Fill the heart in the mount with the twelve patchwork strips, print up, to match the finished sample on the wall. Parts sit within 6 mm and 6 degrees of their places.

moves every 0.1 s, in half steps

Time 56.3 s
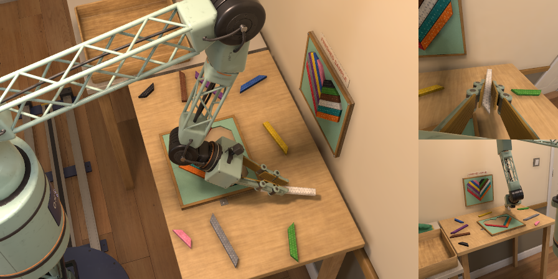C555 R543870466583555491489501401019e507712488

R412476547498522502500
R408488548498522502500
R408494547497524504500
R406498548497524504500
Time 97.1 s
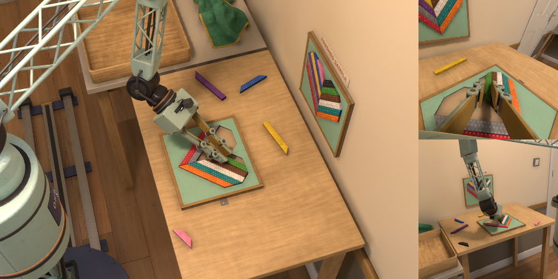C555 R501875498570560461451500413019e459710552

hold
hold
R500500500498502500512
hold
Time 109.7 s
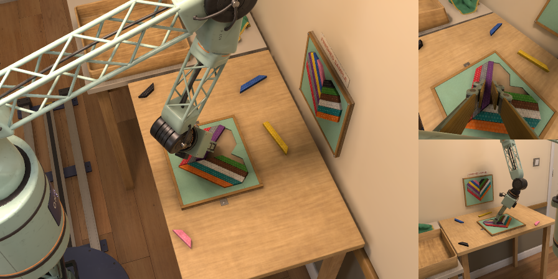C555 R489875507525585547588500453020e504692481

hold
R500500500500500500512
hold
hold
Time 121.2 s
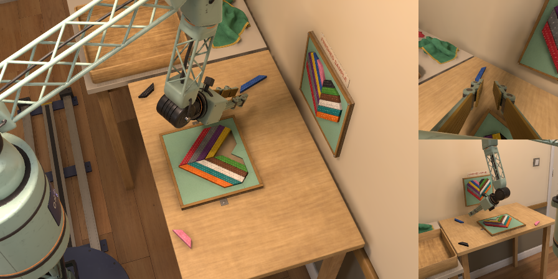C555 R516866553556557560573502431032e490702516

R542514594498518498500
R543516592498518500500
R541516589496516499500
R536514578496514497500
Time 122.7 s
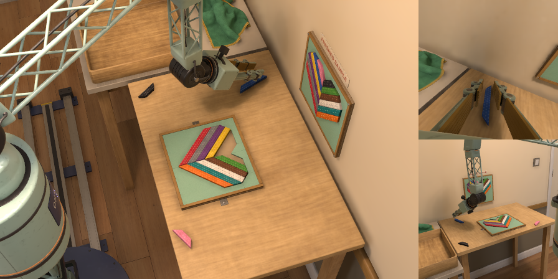C555 R531871583565557550560501420032e472705538

R504510501498502500500
R508522501
R510530503
R510532502
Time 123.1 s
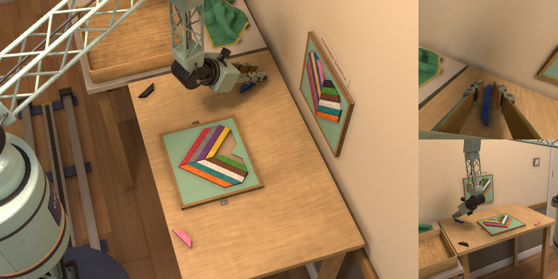C555 R533876584566557548559500419032e473708539

R506526501500502500500
R502518500
R500510500
hold
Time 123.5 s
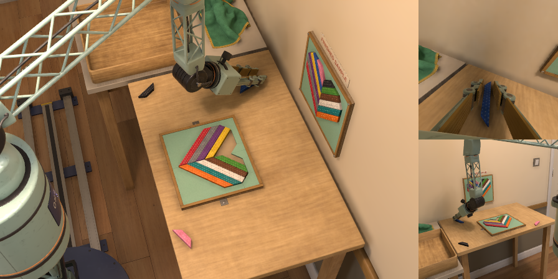C555 R534879584566557548558500419032e474713540

hold
hold
R500500500498500500468
hold
R500500500500500500500
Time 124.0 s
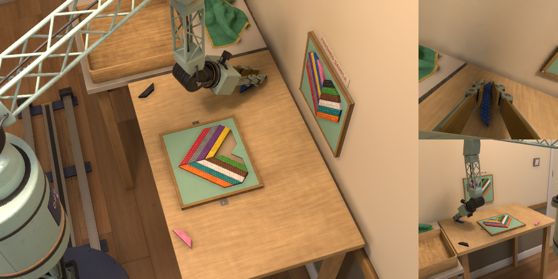C555 R533879584566558548559499419020e473712540

hold
hold
hold
R500494500
R500486500
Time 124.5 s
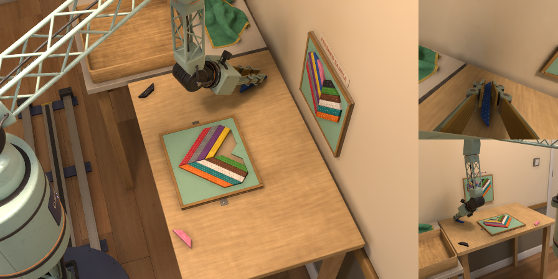C555 R534878584566557548559500419019e473712540

R499474496500504500500
R496462487500512500500
R492458474500526498500
R486464461500544498500
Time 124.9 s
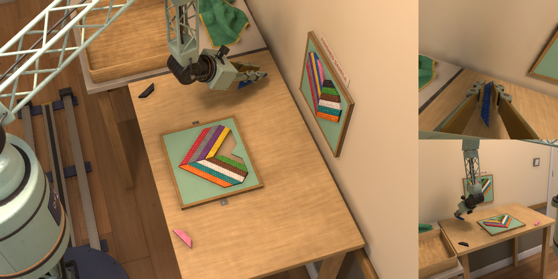C555 R532871580571557540548501412019e470705541

R481476451499554496500
R480484446497560493500
R478490444495562495500
R478492446495562495500
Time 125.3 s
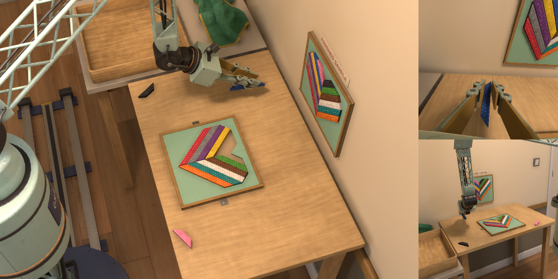C555 R528867568582556510511501401019e456702552

R478492446495562495500
R476494446495560495500
R476496448496558497500
R476496448496558497500
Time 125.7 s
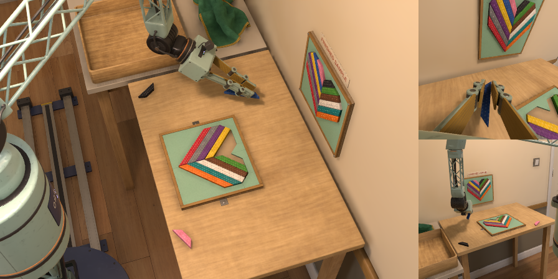C555 R524866556580554475470501405019e446703560

R476498446496560497500
R476498444496562497500
R475498439496564497500
R474502435496568497500
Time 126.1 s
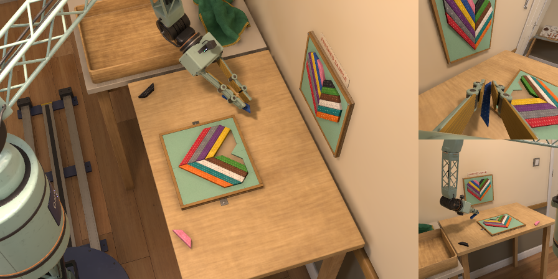C555 R518865543562552442431501427019e445708561

R472504433496570499500
R472506433496570499500
R472508433496570499500
R472508433496570499500
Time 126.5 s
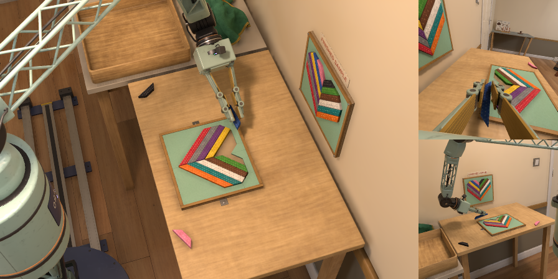C555 R512866529526551418405501470019e455717557

R472510433496570501500
R472510433496570501500
R474510435496568501500
R475510438498566502500
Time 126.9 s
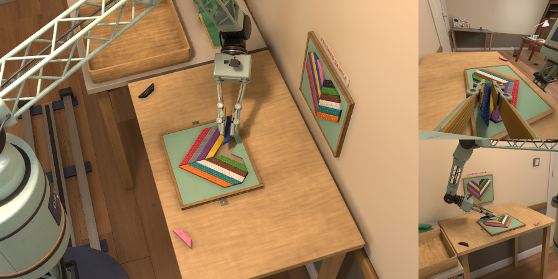C555 R506868515485549414402501518019e472726544

R478508446498558502500
R482506457497546504500
R488502474499532504500
R494502485500518502500
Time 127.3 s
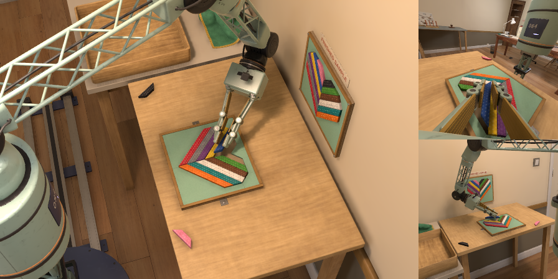C555 R503869508459548422411500546019e484731531

hold
hold
hold
hold
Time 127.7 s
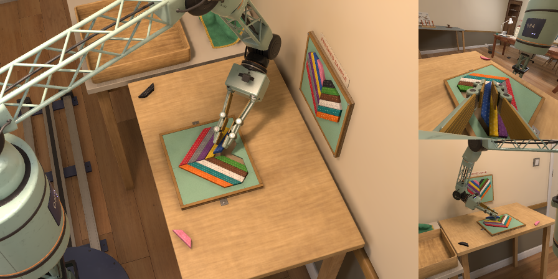C555 R502869507458548423412500548019e486732530

hold
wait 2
R500508502
R501518506
R501522504
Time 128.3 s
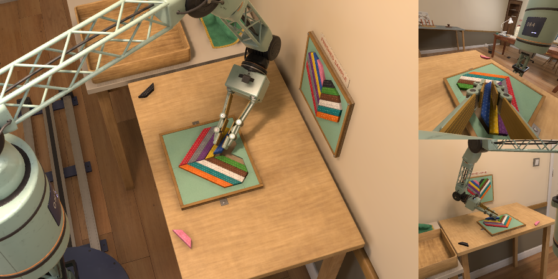C555 R502871508458547423412500548019e485734530

R500520502
R500516502502500498500
R500512502
R499506504
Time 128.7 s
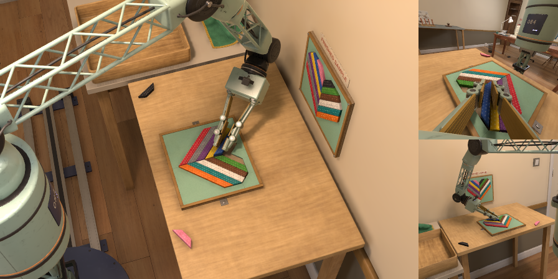C555 R502875508458548423412500548019e485737531

R499502504
R497504504505500497500
R496506499509500495500
R496504499
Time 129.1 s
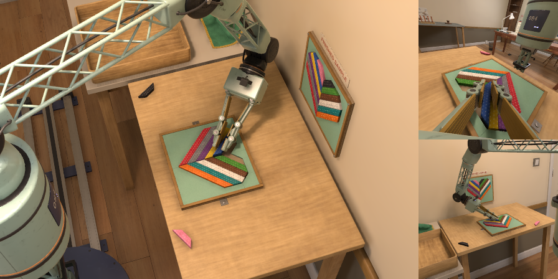C555 R502876509459551424412500548019e485735531

R500502500504500499500
hold
hold
hold
R500500502500500500512
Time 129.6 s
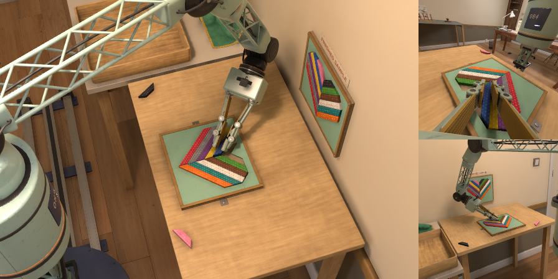C555 R502876509459552425412500548019e485733530

hold
hold
hold
R500498500
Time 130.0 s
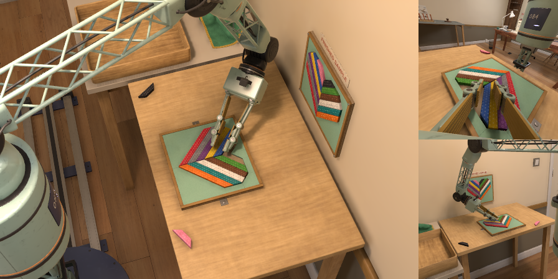C555 R502876509459552425412500548032e485734531

R500492500
R498482500500498500500
R493472505500492500500
R486466514500482500500
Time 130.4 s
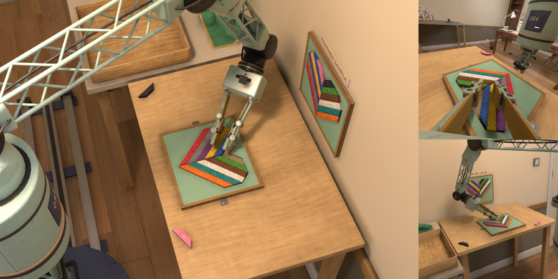C555 R501872509461552424411500546032e484729532

R474466526500464500500
R460472538502448498500
R450482547502438498500
R448490551502432498500
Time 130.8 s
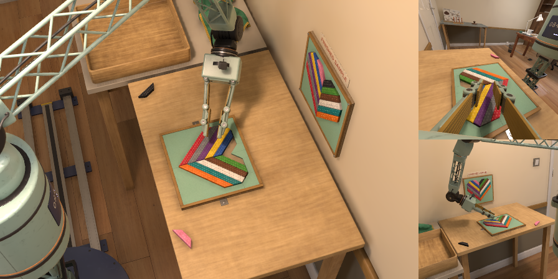C555 R493867516489554416401500513032e467716547

R448494551502430500500
R445492552502430500500
R445494552502432500500
R447496553504432501500
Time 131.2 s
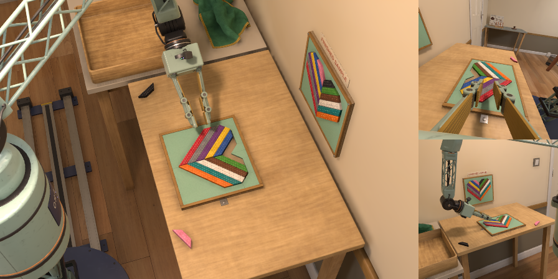C555 R483865527532555423408500462032e439706564

R448498551504432501500
R446498550504434503500
R446500550502434502500
R448502551502434502500
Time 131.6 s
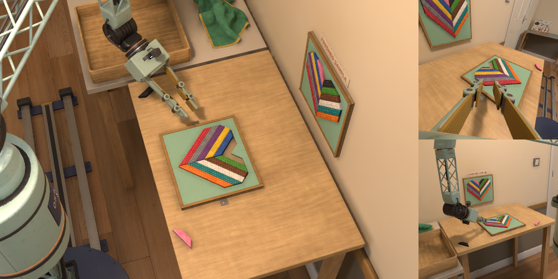C555 R471865538565556449438500421032e414700574

R448504551501434504500
R448506549501436504500
R448506547501436504500
R450508549502436502500
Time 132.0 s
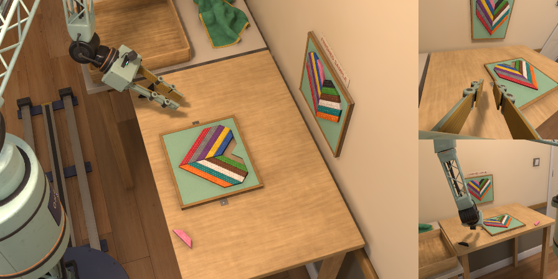C555 R460866549580558486483499402032e397700580

R450510549502436502500
R450512551499434504500
R447512553499432504500
R447512553502430502500
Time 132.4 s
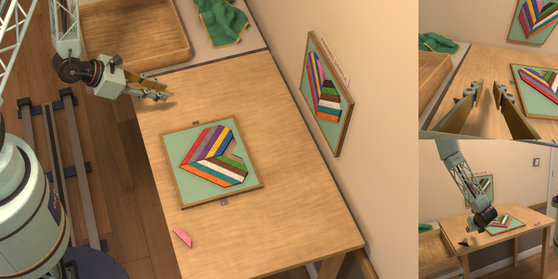C555 R448868560576561523530498405032e393707583

R450514551502432502500
R454512548503434505500
R462508539503444505500
R473506530504454503500
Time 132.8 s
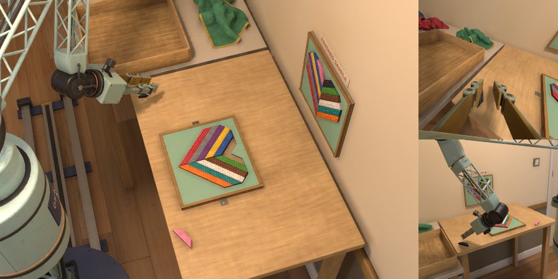C555 R437871570558562553568498427032e404715581

R485502520504468501500
R497502510504482503500
R503500505
hold
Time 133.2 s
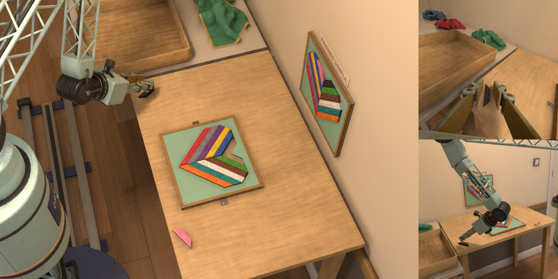C555 R434871573549563561578499437032e413717579

hold
hold
hold
hold
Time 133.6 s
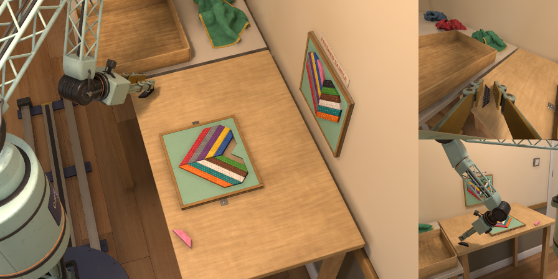C555 R435871573548562561578500438032e415717578

hold
R502510502
R505522505
R507530507
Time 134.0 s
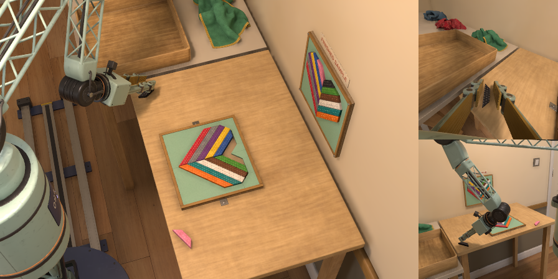C555 R435873573548562562578500438032e415720578

R507530507500498498500
R503524505
R502516502
R500508500
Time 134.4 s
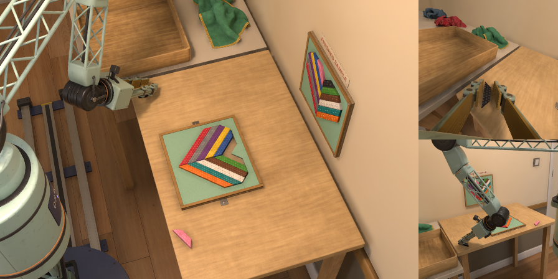C555 R436879574549562562579499439032e416725579

hold
hold
hold
R500500500500500500468
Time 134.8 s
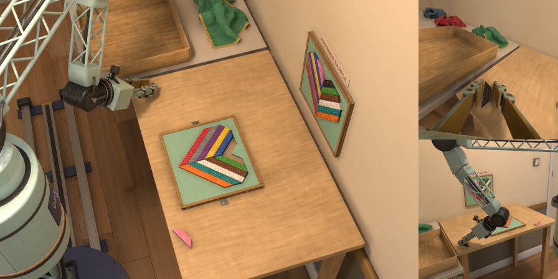C555 R436879574549562562579499439032e417726579

hold
hold
hold
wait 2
R500498500
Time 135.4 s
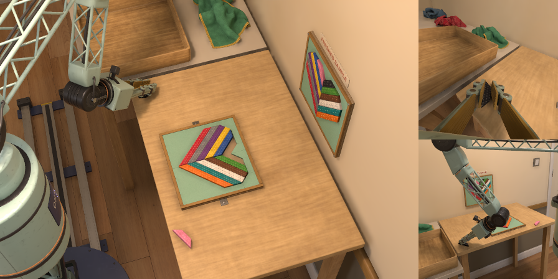C555 R436879574549562562579499439019e417726579

R500490500
R502480498
R509468491500494500500
R519460483502488500500
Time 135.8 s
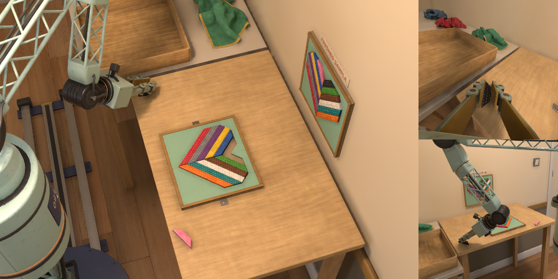C555 R437875574548562562580499440019e419722577

R528468474502482500500
R533480471504476501500
R535486469506474501500
R535484467506474501500
